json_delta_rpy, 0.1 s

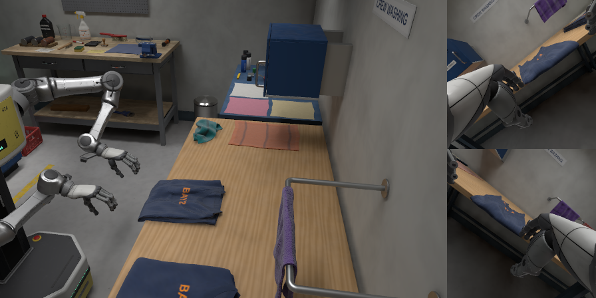R 573 -115 826, 46 2 -89, 88 6 46, 73, tips 11 7 134, 25 95 135, 7 96 135, -11 96 132. L 575 136 826, 46 -3 -89, -88 7 -46, 72, tips 11 -7 134, 25 -95 135, 6 -95 135, -11 -96 131. Base. Camera 1186 -1129 1749, -11 85 -51, 99 13 1

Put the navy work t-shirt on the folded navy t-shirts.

{"right": {"position": {"x": 5.1, "y": 1.1, "z": -1.3}, "rotation": {"roll": 0.2, "pitch": -3.9, "yaw": -0.7}, "grip": 0.72}, "left": {"position": {"x": 5.6, "y": -3.3, "z": -1.5}, "rotation": {"roll": -0.1, "pitch": -4.0, "yaw": 0.4}, "grip": 0.71}}
